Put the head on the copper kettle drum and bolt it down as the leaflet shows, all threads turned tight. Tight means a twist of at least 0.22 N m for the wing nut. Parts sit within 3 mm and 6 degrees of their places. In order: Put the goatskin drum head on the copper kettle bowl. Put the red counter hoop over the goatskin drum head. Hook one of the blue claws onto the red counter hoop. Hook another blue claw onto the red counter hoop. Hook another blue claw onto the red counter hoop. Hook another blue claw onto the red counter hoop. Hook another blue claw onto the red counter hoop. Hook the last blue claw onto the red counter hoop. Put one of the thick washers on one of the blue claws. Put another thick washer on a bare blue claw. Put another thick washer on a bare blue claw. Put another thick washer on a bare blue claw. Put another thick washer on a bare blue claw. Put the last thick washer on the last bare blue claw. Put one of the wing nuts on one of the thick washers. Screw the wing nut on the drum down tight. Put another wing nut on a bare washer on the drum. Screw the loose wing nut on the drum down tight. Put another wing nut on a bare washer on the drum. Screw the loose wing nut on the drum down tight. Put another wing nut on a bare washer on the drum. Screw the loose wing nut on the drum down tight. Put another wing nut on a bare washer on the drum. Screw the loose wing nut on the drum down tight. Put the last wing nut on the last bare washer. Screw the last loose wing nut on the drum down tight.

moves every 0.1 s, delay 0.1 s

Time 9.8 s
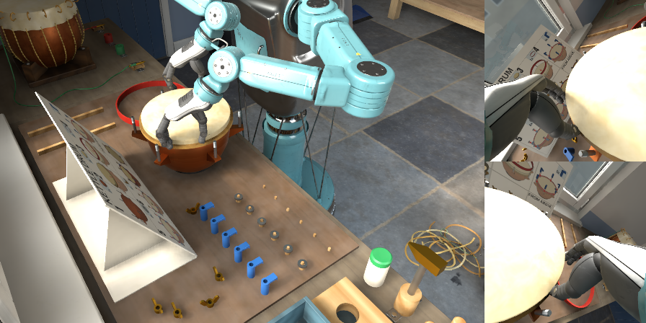C542 R460657503500600501400500500059t512510624i519585625m504584625e439592555 L465657447500600501598500518060t511490624i519416625m504416625e560613433

R501513497e498517497 L500513504
R501510498 L500510504
R501507498 L500507504
L500504504
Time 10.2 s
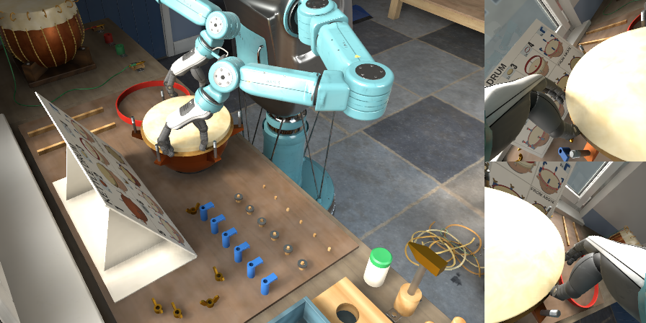C542 R460662503500600501400500500059t512510624i519585625m504584625e437599554 L465662447500600501598500518060t511490624i519416625m504416625e560614433

hold
R501499497
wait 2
R501500497
R501501497e498508500
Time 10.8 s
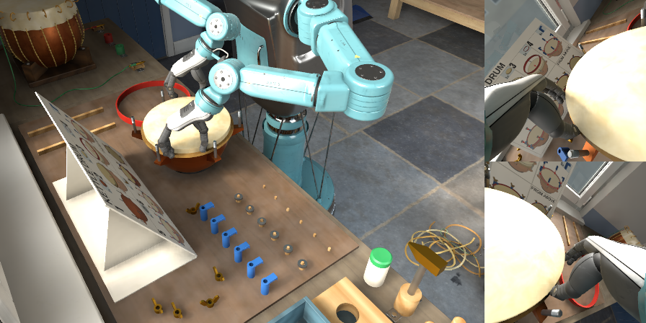C542 R461663503500600501400500500059t512510624i519585625m504584625e438599554 L465663447500600501598500518060t511490624i519416625m504416625e560615433

R501501498 L500500504500501500500
L500501504
R501500501 L501501501
R501499505 L502500497
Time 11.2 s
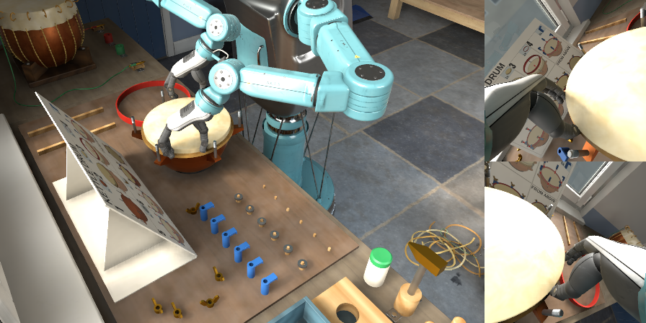C542 R461663503500600501400500500059t513510624i519585625m504584625e437601554 L465664447500600500598500517060t512490624i520416625m504416625e560615433

R500498507 L501498494
R499495507 L501495494
R499489504 L501487496t500501500
R500482501 L500479499
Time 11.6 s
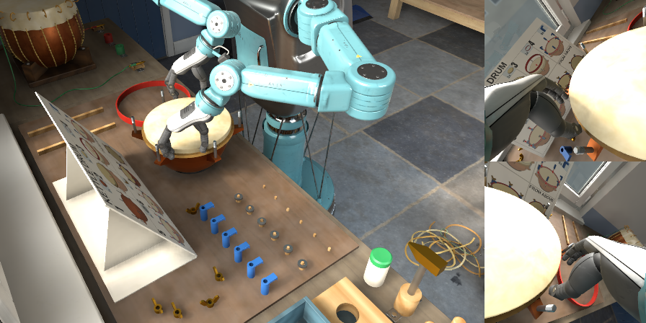C542 R461662506500600500400500499059t515510624i521584625m504584625e436601555 L466662445500600501599500517059t515490624i521416625m504416625e561615433

R500473501500499499500e500481505 L496469504e493490498
R497467503500497499500e500467510 L490462512
R488464510500494500500e494461520 L481464526
R478467518500491500500 L474473539
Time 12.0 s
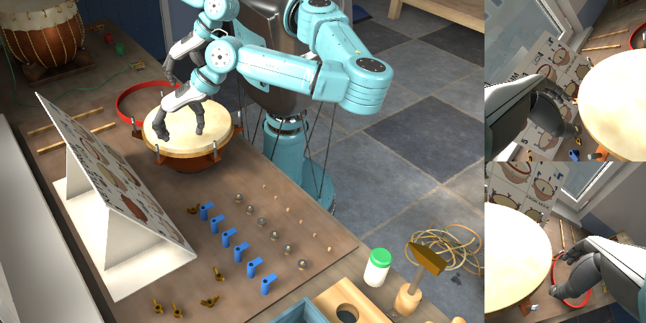C542 R460650507500600500400500496059t515510624i521584625m504584625e435593558 L463649448500600501599500517060t515491624i521416625m504416625e558611432

R468482526500489500500e473479542 L470486547
R462498531500488500500e468489549 L469498552500499499500
R460510533500486500500 L472506554
R460516533500485500500 L475510555500497500500
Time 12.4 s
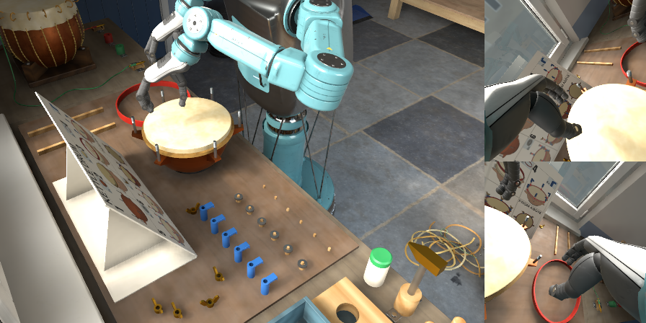C542 R446644518500600500402500480059t515510624i521584625m504584625e426583574 L451644469501600500598499518060t515491624i521416625m504416625e538608432

R462520533500484500500 L478513556500491501500
R462521532500484500500 L481515557500486500500e436498523
R462522532501484500500 L486516557500482500500e434498532
R462523532500484500500 L490515557500479501500e435500540
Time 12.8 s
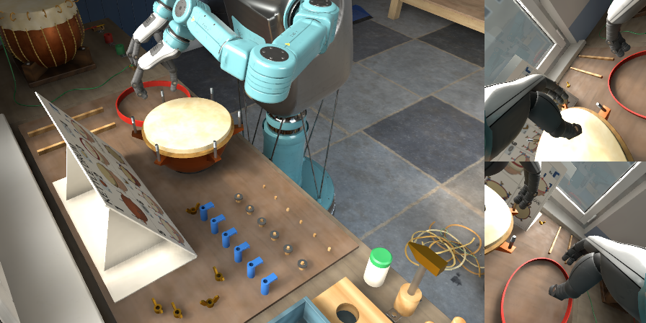C542 R430653532500600500410500457059t515510624i521584625m504584625e414590600 L443650492501600500595499532060t515491624i521416625m504416625e513608439

R463524531500484500500 L495516558500477501500e437499549
R463523531500485501500 L499518558500476500500e443487555
R464524530500486501500 L505523555500476500500e451480561
R466525529500487500500 L511528548500477500500e462484558
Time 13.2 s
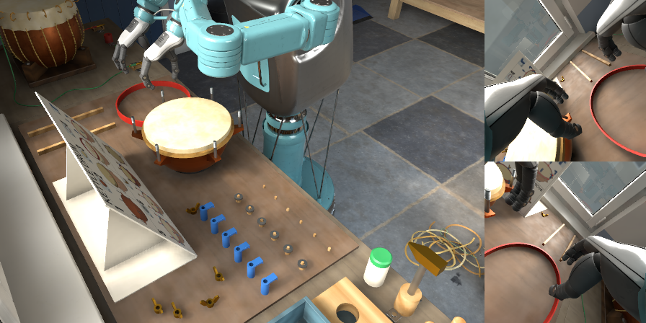C542 R415663546500600500422500438059t515510624i521584625m504584625e412598627 L442657517500600500579500561060t515491624i521416625m504416625e487606459

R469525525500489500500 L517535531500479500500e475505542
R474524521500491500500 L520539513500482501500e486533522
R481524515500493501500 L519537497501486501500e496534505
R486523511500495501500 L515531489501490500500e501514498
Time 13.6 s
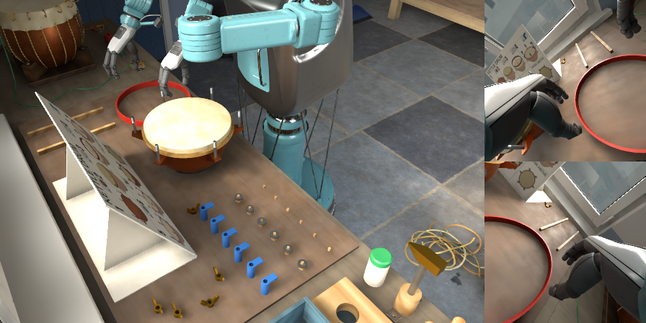C542 R403673557500600500432500427059t515510624i521584625m504584625e417605644 L449672527500600500558501581060t515491624i521416625m504416625e476608478

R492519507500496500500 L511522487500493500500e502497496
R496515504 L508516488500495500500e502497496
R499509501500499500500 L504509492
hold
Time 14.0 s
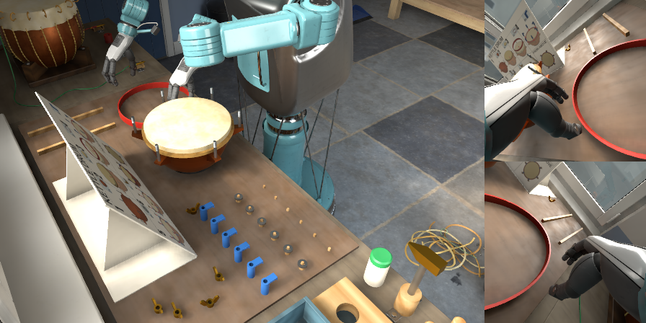C542 R400681559500600500436500423059t515510624i521584625m504584625e419609647 L454681522499600500550500587060t515491624i521416625m504416625e476611477

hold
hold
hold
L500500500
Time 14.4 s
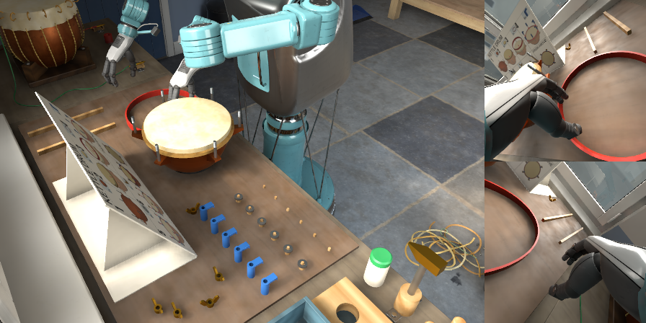C542 R400681559500600500436500423059t515510624i521584625m504584625e419609647 L454681522500600500550500586060t515491624i521416625m504416625e476611476

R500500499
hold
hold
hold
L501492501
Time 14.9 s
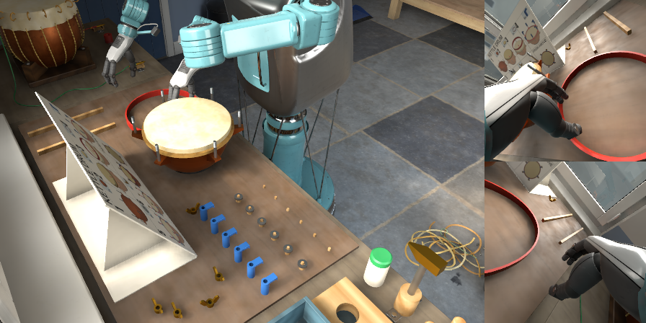C542 R400681559500600500436500423059t515510624i521584625m504584625e418609647 L454681522500600500550500586060t515491624i521416625m504416625e476611476

L502482502500499500500e499483503
L501472501500496500500e500466505
L500465501500495499500e502457508
L499461500500494499500e505458507
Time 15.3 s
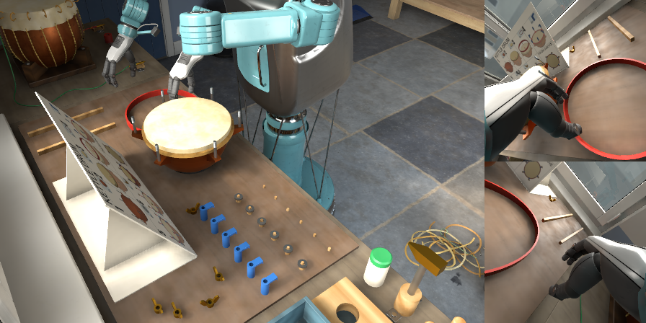C542 R400681559500600500436500423059t515510624i521584625m504584625e418609647 L454672522499600500547500588060t515491624i521416625m504416625e476604477

R500500500 L499461499500494500500e508460505
L499465498500494500500e510461505
L499470499500496500500e511465506
L499477500e510472506
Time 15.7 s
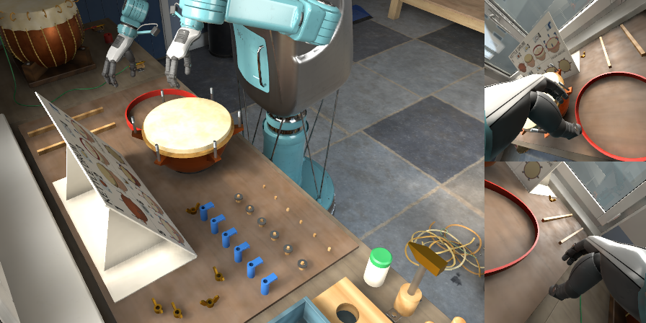C542 R400681559500600500436500423059t515510624i521584625m504584625e418609647 L454657522500600500540500592060t515491624i521416625m504416625e479587479

L500484500e507483503
L500492500e504491502
hold
hold
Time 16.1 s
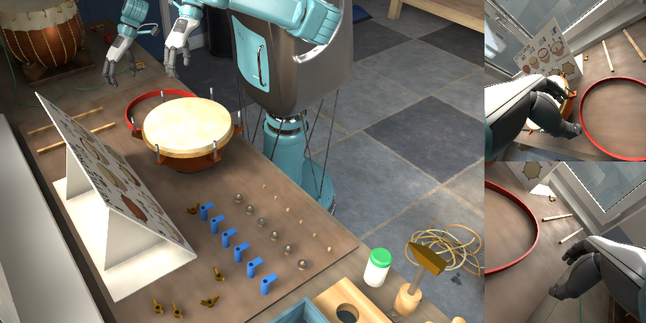C542 R400681559500600500436500423059t515510624i521584625m504584625e418609647 L454651522500600500539500592060t515491624i521416625m504416625e483578481

hold
R500497500e502505503 L500497500e499503498
R501489500499500500500e506514508 L501490500e498506495
R500481500e510518510 L501481500e499507493
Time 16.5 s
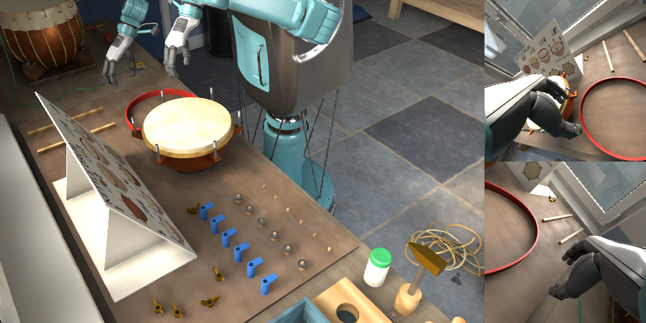C542 R400680559500600500436500423059t515510624i521584625m504584625e419610647 L454650522500600500539500592060t515491624i521416625m504416625e483578480

R500478501e511515507 L500478500e500506493
R500479500e511512504 L500480500e500507495
R500486499e511513501 L499487500e499511496
R499496500e509517499 L499495499e499515497
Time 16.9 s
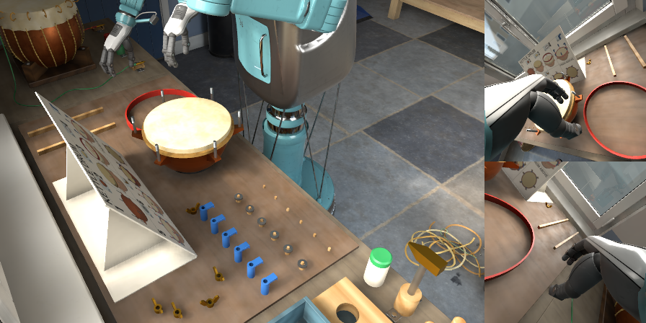C542 R401671559500600500436500423059t515510624i521584625m504584625e423616651 L454641522500600500539500592060t515491624i521416625m504416625e483581477

Re505513499 Le498512498
hold
hold
hold
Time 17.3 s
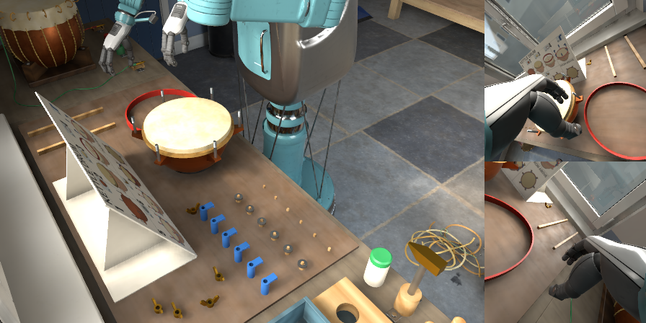C542 R400671559500600500436500423059t515510624i521584625m504584625e426621651 L454641522500600500539500592060t515491624i521416625m504416625e482585476

hold
B499497503
B497487511
R500500500500500500500 B495474522
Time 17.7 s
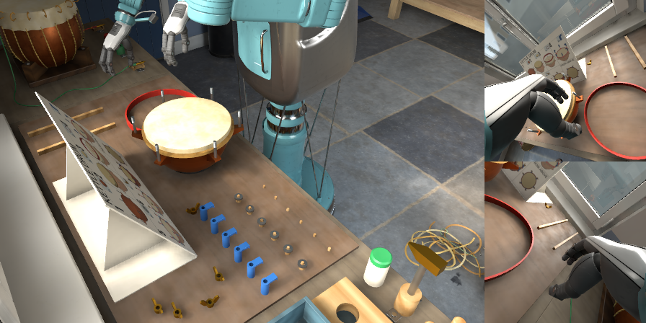C542 R400671559500600500437500423059t515510624i521584625m504584625e425621651 L454641522500600500538500592060t515491624i521416625m504416625e482585477

B493462532
B491452540
B490445546
B490441550
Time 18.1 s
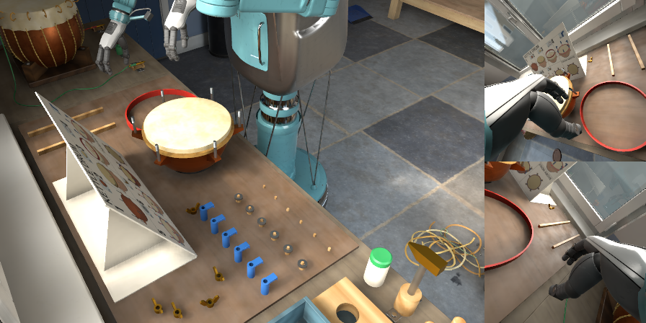C542 R396671561500600500445500416059t515510624i521584625m504584625e413621655 L453641530500600500529500596060t515491624i521416625m504416625e486585487

B490440552
B490441551
B490445546
B491453540
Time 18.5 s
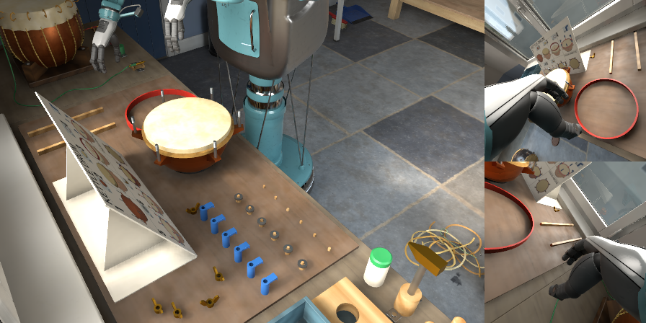C542 R389671564500600500459500409059t515510624i521584625m504584625e392621659 L451641543500600500513500599060t515491624i521416625m504416625e490585504

B493463532
B495474523
B498486512
hold
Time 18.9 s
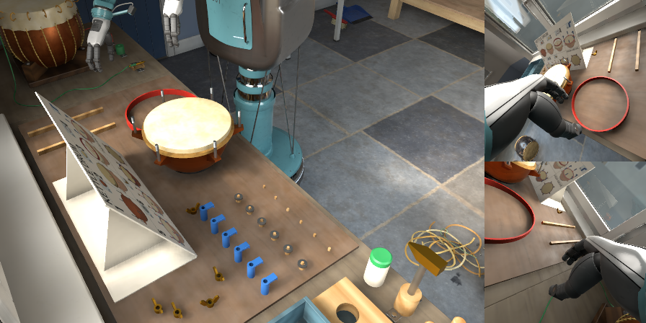C542 R385671566500600500467500406059t515510624i521584625m504584625e377621660 L448641550500600500504500600060t515491624i521416625m504416625e491585516

hold
hold
hold
hold
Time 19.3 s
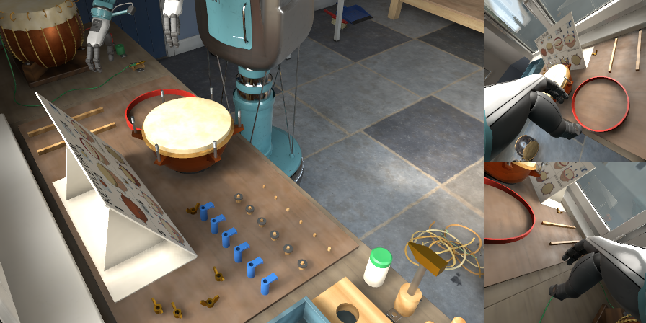C542 R385671565500600500467500406059t515510624i521584625m504584625e376621660 L448641549500600500504500600060t515491624i521416625m504416625e491585517

hold
hold
R505501492500499500500 L505508496e505498496
R510502482500498500500 L511517490e510492494
R515504472500496500500 L517526483500499500500e514486493
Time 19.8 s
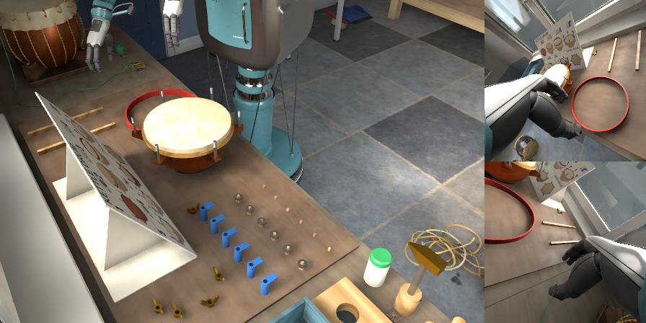C542 R386671564500600500468500405059t515510624i521584625m504584625e376621659 L449642549500600500504500600060t515491624i521416625m504416625e491585516

R518505465500494500500 L521532479500498500500e516486492
R523505458500492500500 L525539475500496500500e518500486
R526506454500490500500 L527544473500495500500e518517482
R525507454500490500500 L527545473500494500500e518524481
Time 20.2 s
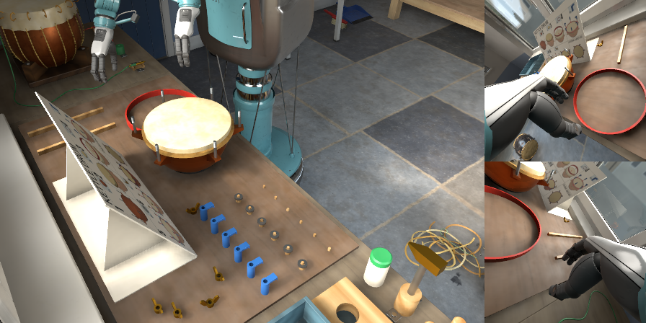C542 R393673550500600500475500403059t515510624i521584625m504584625e377626644 L457655540499600500501500600060t515491624i521416625m504416625e498581512

R522508459500491500500 L524541476500495500500
R518509467500493501500 L519536482500496500500e515526487
R514511474499495501500 L514531486500497499500e512524490
R510513482499497500500 L510525490
